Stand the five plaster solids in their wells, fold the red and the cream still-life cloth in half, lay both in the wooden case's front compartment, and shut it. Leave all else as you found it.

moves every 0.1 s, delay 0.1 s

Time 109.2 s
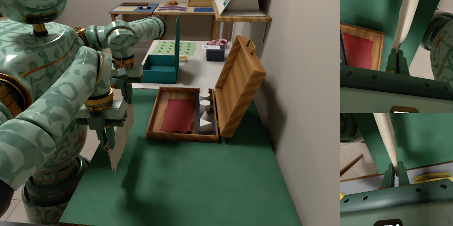C534 R456604361501600501600499491010e434561296 L461604417500600501400500510003e483559487

R498513465 L497513465
R508521477 L507521477
R516526489499500501500 L516527489
R521529495 L521530495
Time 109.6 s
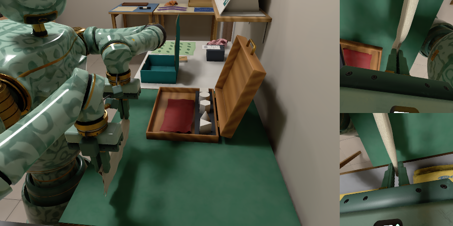C534 R456611347500600500600500491010e419567288 L462611403500600500400500510003e483563472

R523530498 L523530497500500500500e501533504
R523529499 L524530498500500500500
R524529499 L524530498
R524529498 L524530498
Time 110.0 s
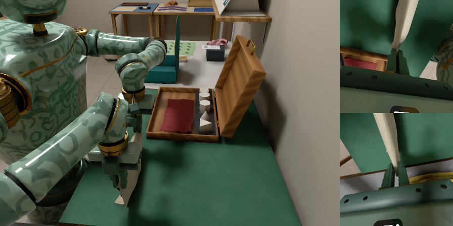C534 R466623346499600500600501491010e423574289 L472624402500600500400500510003e484576472

R524529498 L525529498
R525528499 L525529498
R526527499 L526528498e495527499
R527524499 L527525498e494525497
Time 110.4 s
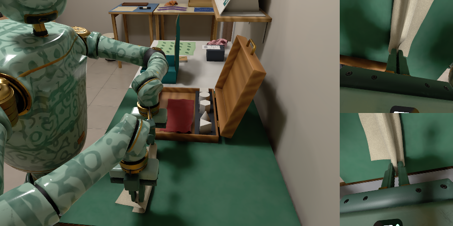C534 R476636345499600500600501490010e428580292 L482636401499600500400499510003e482587473

R527517499 L527517498
R524508499 L524509498
R514502500 L515504499
R506500501
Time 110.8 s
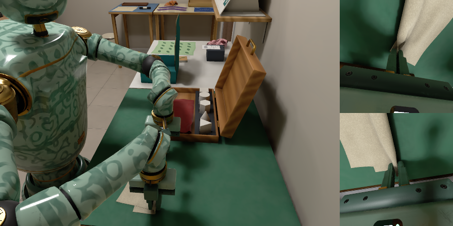C534 R487642344499600500600501490010e433585296 L492643400499600500400499510003e480594471

hold
hold
R500499500
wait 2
R501499500
hold
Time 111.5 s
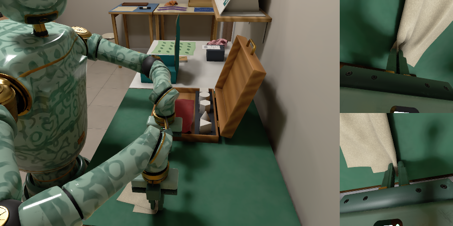C534 R487642344500600500600500490010e434585296 L493643400500600500400500510003e480594471

hold
hold
R499500500500500500520 L500499501500500500527
hold
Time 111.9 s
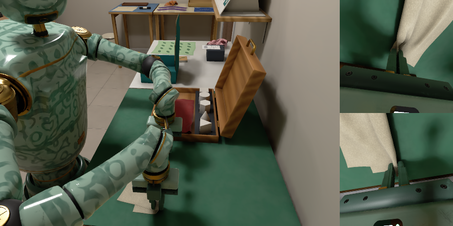C534 R488642344500600500600500490010e434585296 L493643400500600500400500510003e480594471

L499500500
R500499500
R500493500 L499493500
R500482500 L500481500
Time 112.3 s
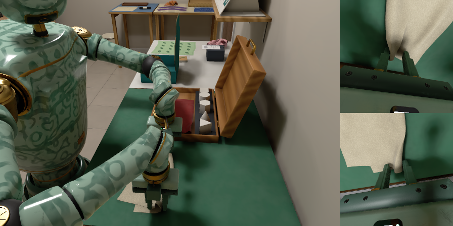C534 R488642344500600500600500490030e434585296 L493643400500600500400500510030e480594471

R492478504500502500507 L495477504500505500512
R479482509500507500500 L487485510500513500500
R468492515500512500509 L483496514500518500508
R461503519500516500500 L484504513500517500500
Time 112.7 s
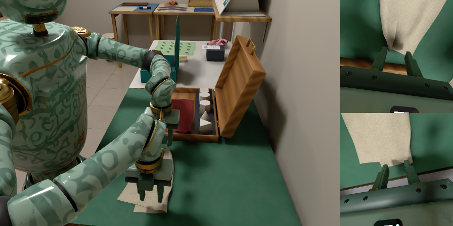C534 R482634346500600500599500484046e433581295 L490636403500600500402500522050e482590473

R463509518500516500504 L488506509500511500500
R471508514500511500500 L494504505500505500500
R482504509501506501500
R491502504501502501500
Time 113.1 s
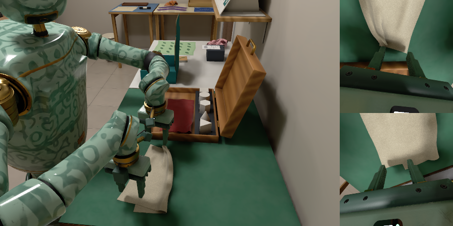C534 R469637353501600499594499465050e430581293 L486637406501600500407501535050e482592477

hold
hold
hold
R500506501 L496507502500500500491
R499514501 L493514504
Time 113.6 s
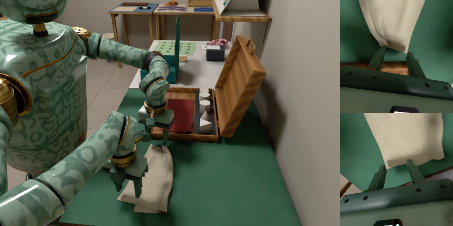C534 R467638353500600500593500464050e429581293 L486638406500600500406500535050e482592477

R498517501 L495517504e495516503
R498515501 L498514502
R498509501 L499509500500499500500
R499503501500499499500
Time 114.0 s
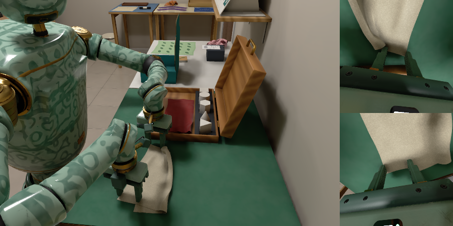C534 R467644353500600500594500465050e429585293 L484644407500600500406500535041e480598479

R499502501500499500497
hold
hold
hold
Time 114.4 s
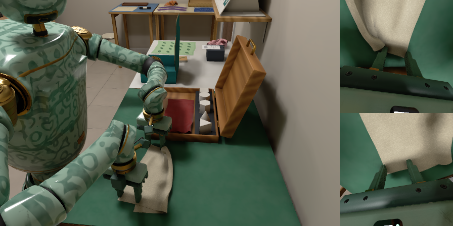C534 R467644353501600499594499465047e429585293 L484645407500600500406500535041e480598478

hold
hold
hold
L501500500
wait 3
L500500500
R499502501 L500502500
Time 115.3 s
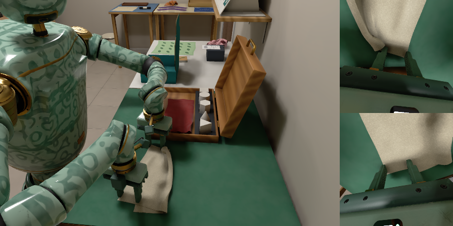C534 R467644353501600499594499465047e429585293 L484645407500600500406500535041e480598478

L500503501
R499503501 L499503501
L500504500
hold
hold
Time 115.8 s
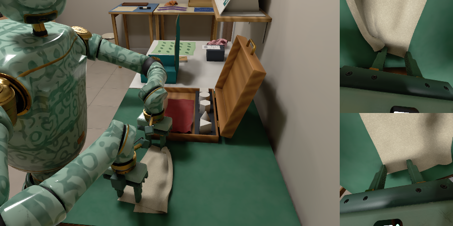C534 R467644353501600499594499465047e429585293 L484645407500600500406500535041e479599478

hold
R499503501501500500494 L499504501501500501494
hold
R499503501500499501491 L499504501500500500490
R499503500500499501500 L499504501500499500500
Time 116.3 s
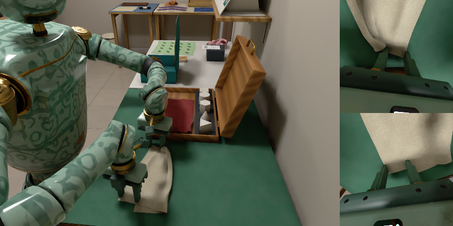C534 R467644354502600500594498465033e429585293 L484645407500600500406500535030e480599478

R499503500500499501493 L500504500500499500493
L500504500501499500500
R499503500500499501492 L500504500501499500493
hold
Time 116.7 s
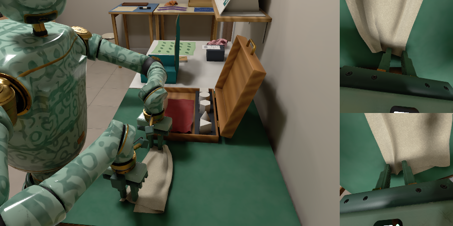C534 R467644354501600499594498466027e429585293 L484645407500600500406500534023e480599478

R499502500501499500493 L500504501500499500493
hold
R500502500500499501495 L500504500500499500496
hold
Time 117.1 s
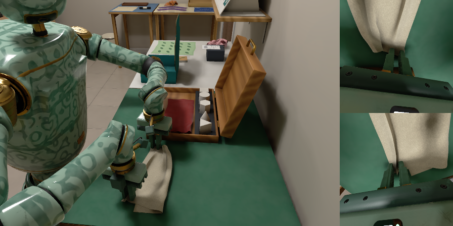C534 R467645354501600500595499467006e428585293 L484645407500600500406500533006e480599479

R501502500500499500495 L500504500501499500495
hold
R500502500500499500500 L500504500500499500500
hold
